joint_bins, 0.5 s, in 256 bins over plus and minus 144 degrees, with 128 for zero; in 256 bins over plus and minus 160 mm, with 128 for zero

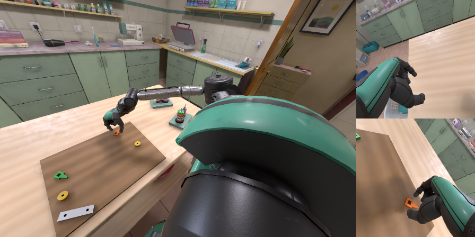R joints 82 75 -91 102 76 -39 11, 533 -318 841, -1 0 -100, 93 36 -1, 21, tips 15 22 125, 15 72 125, 7 44 74, -10 40 66, -21 39 60. L joints 83 76 -67 106 81 -60 35, 549 303 1001, 0 -26 -97, -100 0 0, 31, tips 15 -15 124, 15 -79 125, 6 -44 74, -10 -40 66, -21 -39 60. Torso joints 233. Base. Head -61 36. Camera 102 -77 1295, 31 -71 -63, -87 -49 12

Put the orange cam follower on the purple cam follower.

126 127 127 127 127 130 129 56 128 128 128 128 128 128 128 128 128 128 128 128 128 128 128 128 128 128 128 128 128 128 83 128 128 128 128 128 128 128 128 128 128 128 128 128 128 128 128 128 128 128 128 128
